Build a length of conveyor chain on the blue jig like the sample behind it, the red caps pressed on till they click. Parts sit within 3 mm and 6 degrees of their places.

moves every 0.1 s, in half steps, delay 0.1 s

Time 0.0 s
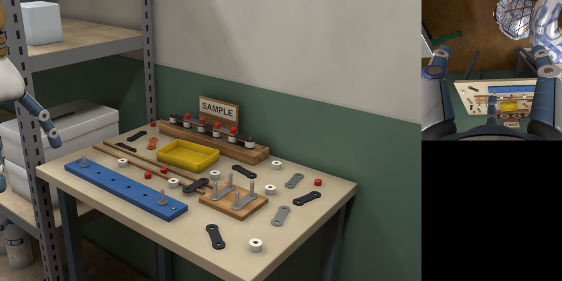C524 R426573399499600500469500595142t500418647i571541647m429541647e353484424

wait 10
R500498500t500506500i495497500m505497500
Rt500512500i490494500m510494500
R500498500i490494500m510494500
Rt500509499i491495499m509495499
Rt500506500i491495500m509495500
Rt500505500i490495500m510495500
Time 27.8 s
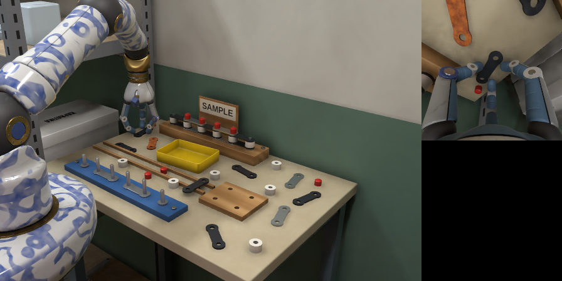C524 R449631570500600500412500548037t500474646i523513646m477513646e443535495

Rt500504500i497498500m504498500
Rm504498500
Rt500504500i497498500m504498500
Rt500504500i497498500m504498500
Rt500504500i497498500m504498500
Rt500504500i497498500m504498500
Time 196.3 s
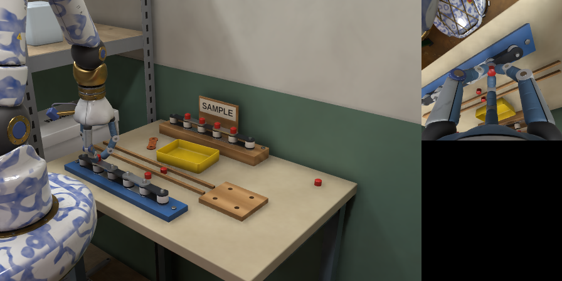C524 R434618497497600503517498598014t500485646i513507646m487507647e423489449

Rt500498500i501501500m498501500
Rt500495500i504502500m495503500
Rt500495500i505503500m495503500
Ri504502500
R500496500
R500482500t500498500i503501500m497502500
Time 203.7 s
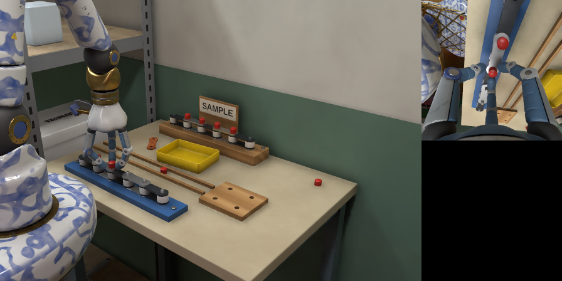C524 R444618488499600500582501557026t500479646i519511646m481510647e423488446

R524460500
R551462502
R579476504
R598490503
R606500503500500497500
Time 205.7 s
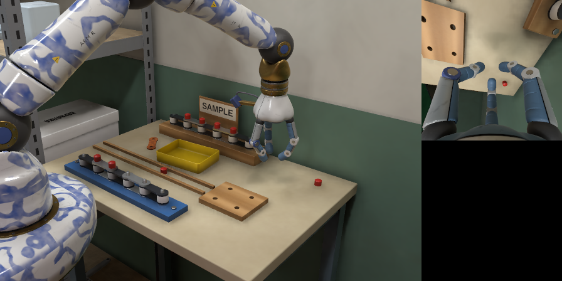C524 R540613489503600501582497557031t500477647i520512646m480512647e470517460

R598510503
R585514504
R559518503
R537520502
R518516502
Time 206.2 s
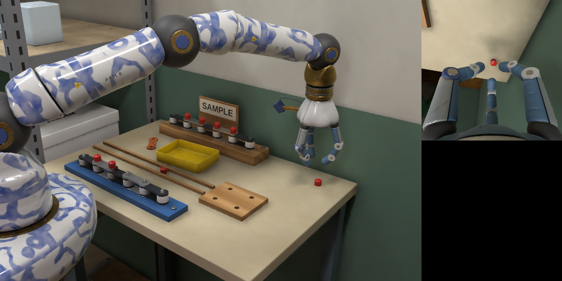C524 R563617489503600501582496558031t500477647i520512646m480512647e486543459

R508510500
hold
R500500503501500499500
hold
hold
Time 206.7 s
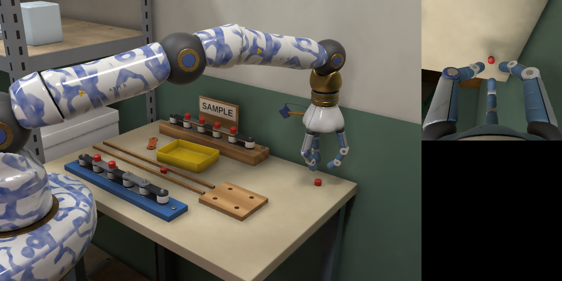C524 R566619489504600502582495558031t500477647i520512646m480512647e488549458

hold
R499516501
R499532501
R499542501
R500544500500502500500t500503500i498499500m502498500
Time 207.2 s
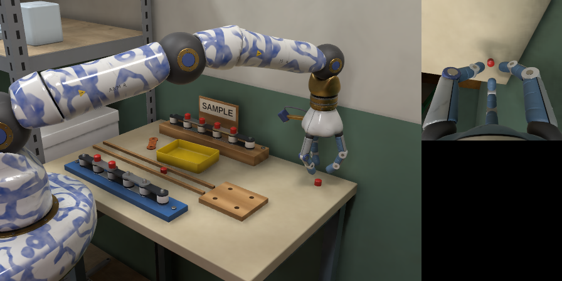C524 R566623490505600502582495558031t500477647i520512646m480512647e488549459

R501534501t500505500i496498500m504497500
R501518501t500505500
R500506500t500505500i496498500m504498500
Rt500505500i496498500m504498500
Rt500505500i496498500m504498500
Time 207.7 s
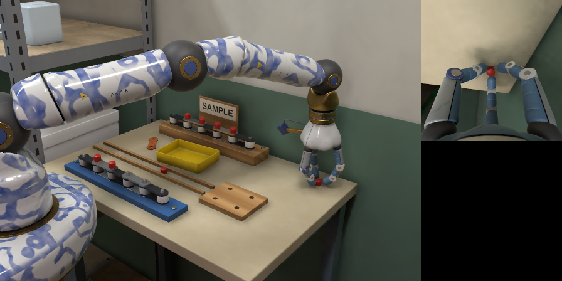C524 R566630490505600502582495557022t500482647i517510646m484509647e488553459

R500500500t500505500i496498500m504497500
Rt500501500i496498500m500499500
Ri496498500
Rt500505498i496498498m506496497
Rt500512494i490494493m514492492
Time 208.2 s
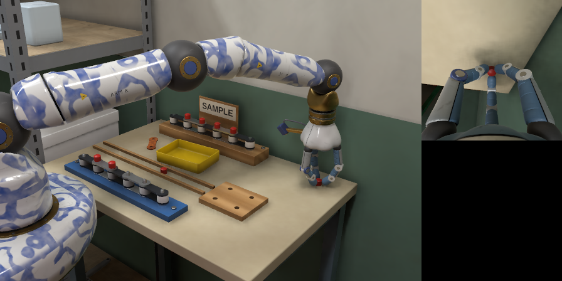C524 R566630490505600502582495557015t500485647i512507647m485509647e488553459

Rt500515493i487492491m518490490
hold
hold
R497482500t500512494i487492492
R489466499m516489491
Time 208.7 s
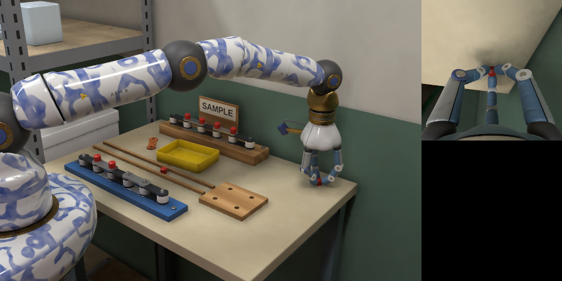C524 R566630490505600502582495557011t500488646i512507646m487508647e488553459

R462458497500498500500
R432458494500496500500
R408464492500494500500t500513493i485492491m517488489
R397476488499492501500t500515492i483491490m519487488e432392503
R394484488498492504500t500516491i481490488m520486486e432410500
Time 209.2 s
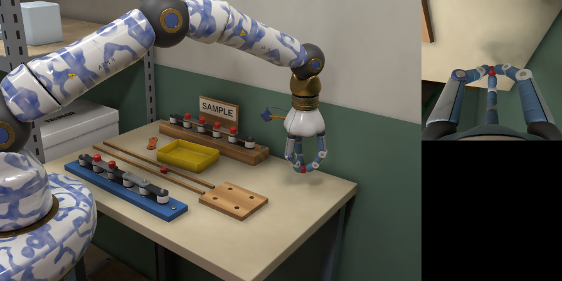C524 R553621489505600503581494559011t500488646i512507646m488508647e478529459

R393486489500492503500t500517490i481489487m521485485
R394488488499492501500
R394488488497492503500t500511494i487492491m515492490
R396486490498492504500m515492490
R397486488500492503500t500499503i503501504m499501503
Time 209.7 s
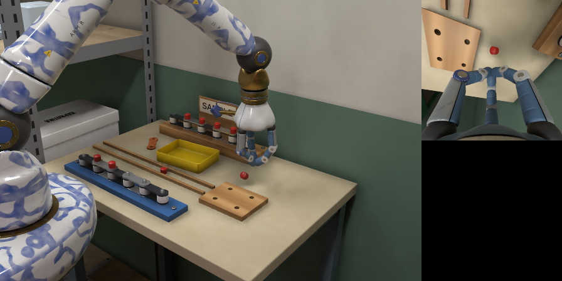C524 R525616486505600503576494565000t500494643i505504642m494503643e460507457

R397488488500492503500
R396488490497492503500t500501502i502500503
R396486490497492503500t500504500i498499501m503498501
R400486488500492503500t500504500i497498501
R441492492500496503500i496498500m504497500
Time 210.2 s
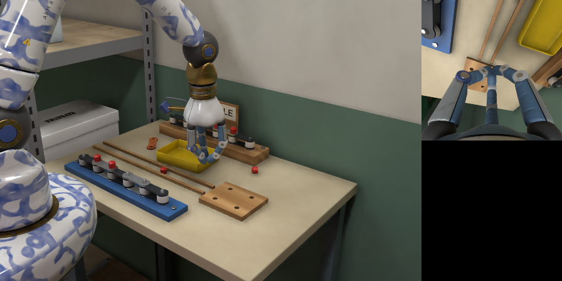C524 R496613483504600503571495570001t500493647i508505646m492505647e442494451

R482498498t500505498i496497498m505497497
Rt500506497i494496496m507496496
hold
Rt500506497
R500500500
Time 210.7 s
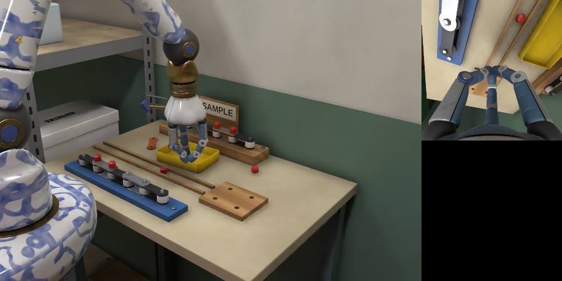C524 R489612482503600503570496571000t500494648i507504647m494504647e438492448

hold
hold
hold
Rt500505497i495497497m506496497
hold
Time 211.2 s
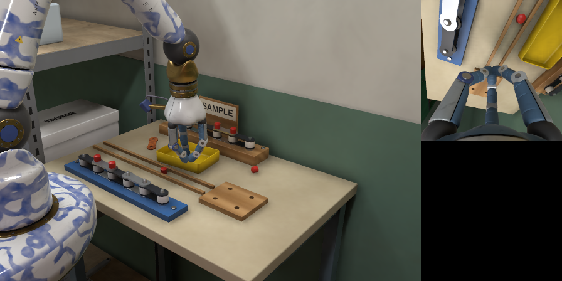C524 R489612482503600503570496571000t500494647i507504647m494504647e438492448

Rm506497497
R510498499500514500500t500501498i498499498m502499497
R523498498500532503500t500491499i506503499m494504499
R528498498498546504500t500485500i513507500m487507500
R531498499498552504500t500484500i513507500m486508500
R531496499498550504500
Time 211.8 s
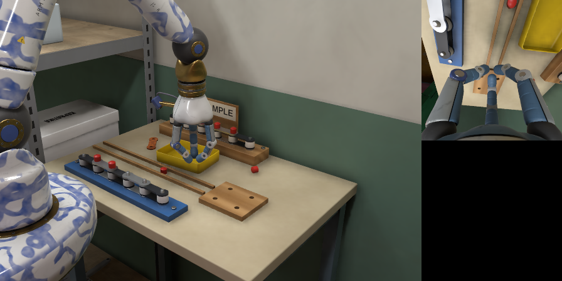C524 R493611482501600502586498551016t500483647i513508646m487508647e440493450

R531498499497544503500m495503500
R523498498499528501500t500499500m498500500
R513500499
hold
R503500500
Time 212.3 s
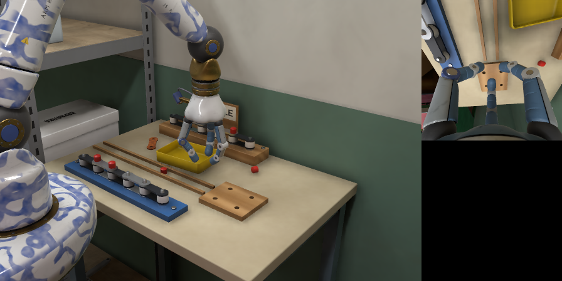C524 R499611482500600500596500527032t500476647i520512646m479512646e443495453

hold
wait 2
R506488503
R515478508500498500500
R539480522500494500500
R562492535500490500500
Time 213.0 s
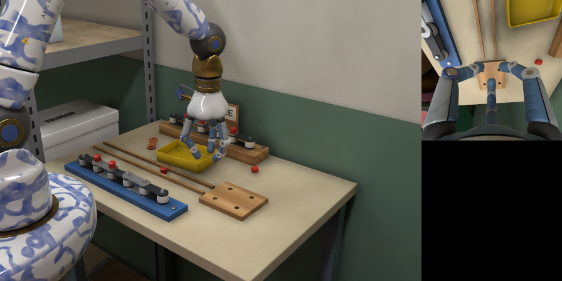C524 R501609482500600500596500528031t500476647i520512646m479512646e443495453

R576506544500488500500
R580516546500486500500
R580522546501486499500
R579526545501488499500
R568530538500488497500
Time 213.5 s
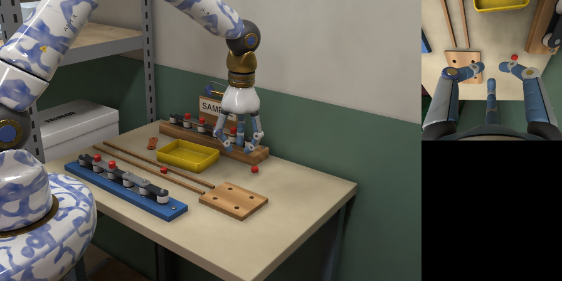C524 R521611493499600500592501538031t500476647i520512646m479512646e457507462

R555534534500490497500
R537532523
R521528511
R507518505
R503510503
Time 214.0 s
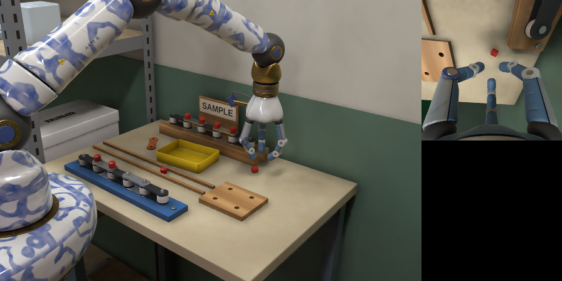C524 R533619500500600499590501544031t500476647i520512646m479512646e468521467

hold
hold
hold
hold
hold
R499514499500498500500
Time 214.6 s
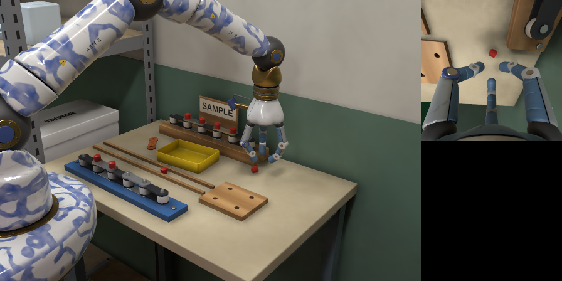C524 R534620501500600500590500544031t500476647i520512646m479512646e468521467

R497528497501496501500
R497538500501496501500
R500538500500496500500
R499532499
R499520499
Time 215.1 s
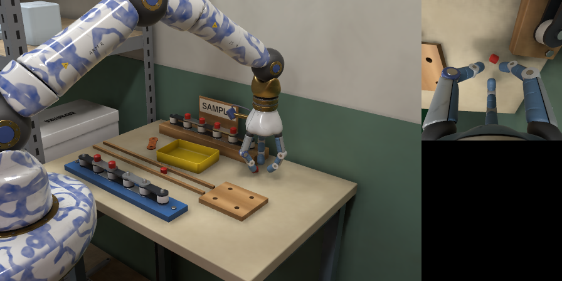C524 R533628501500600500588500547031t500476647i520512646m479512646e470525468

R494508497
R489502494
R486500491
R488498492
R486498494
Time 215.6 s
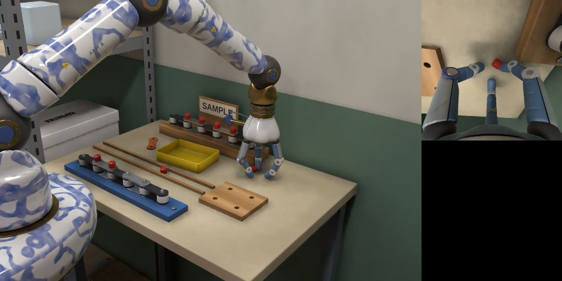C524 R531630499500600500588500547031t500476647i520512646m479512646e470524468

R485500492
R486500494
R489498494
R494488497
R500476500
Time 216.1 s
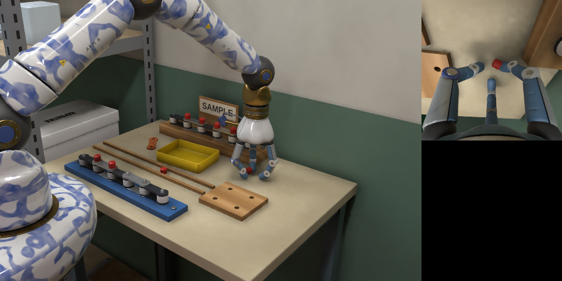C524 R528630498500600500588500547031t500476647i520512646m479512646e468521467

R497462506
R490456509
R481468512
R480484513
R485494511
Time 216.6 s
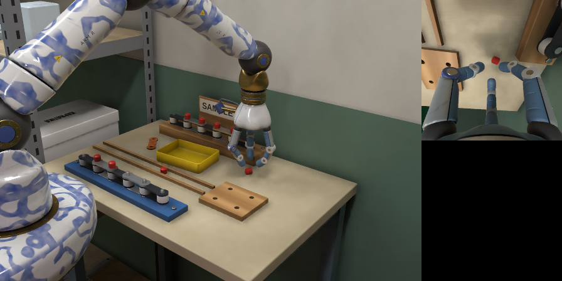C524 R525622499500600500588500547031t500476647i520512646m479512646e464516466

R493498507
R497500503
R499500501
hold
hold
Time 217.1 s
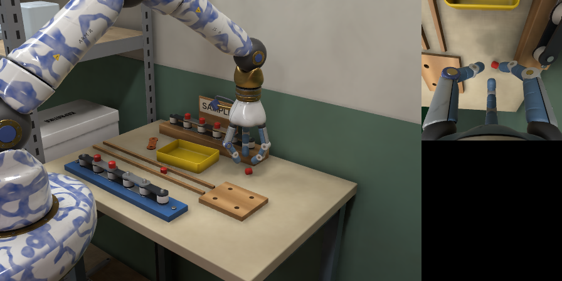C524 R523621501500600500588500547031t500476647i520512646m479512646e462515467

hold
R503514500500496500500
R506528500501492499500
R506536500501492499500
R503538500500494500500
R501528501
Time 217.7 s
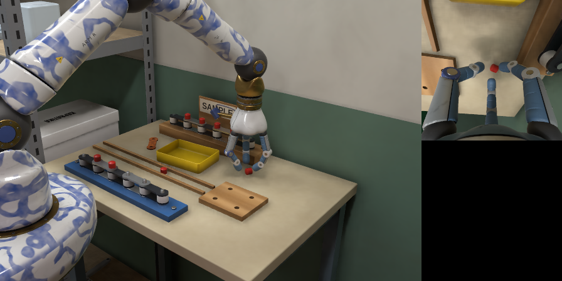C524 R524627501500600500586500551031t500476647i520512646m479512646e465518468

R499518501
hold
hold
hold
Rt500505500i496498500m504498500
hold
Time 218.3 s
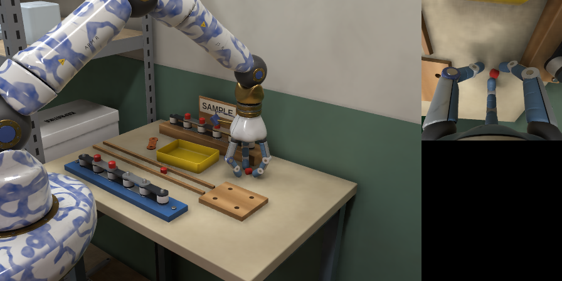C524 R524630501500600500586500552031t500476647i520512646m479512646e466520469

Rt500505500m504498500
Rt500505500i496498500m504498500
Rt500505500i496498500m504498500
Rt500505500i496498500m504498500
Rt500505500i496497500m505498500
